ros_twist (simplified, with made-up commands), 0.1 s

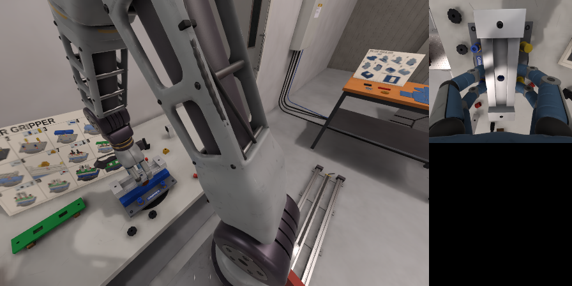R 689 77 110, 0 1 -100, 100 1 0, 49, tips 18 -31 146, 18 33 146, -18 33 146, -18 -32 146. Base. Camera 258 129 564, 51 -54 -66, -73 -69 0

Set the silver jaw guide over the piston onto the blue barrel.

twist: {linear: {x: 0.000, y: -0.001, z: -0.073}, angular: {x: 0.00, y: 0.00, z: 0.00}}
gripper: {position: 0.034}
thumb: {thumb_x: 0.000, thumb_y: 0.000, thumb_z: 0.000}
index: {index_x: 0.000, index_y: 0.000, index_z: 0.000}
middle: {middle_x: 0.000, middle_y: 0.000, middle_z: 0.000}
ring: {ring_x: 0.000, ring_y: 0.000, ring_z: 0.000}
cmd_vel: {linear: {x: 0.000, y: 0.000}, angular: {z: 0.00}}
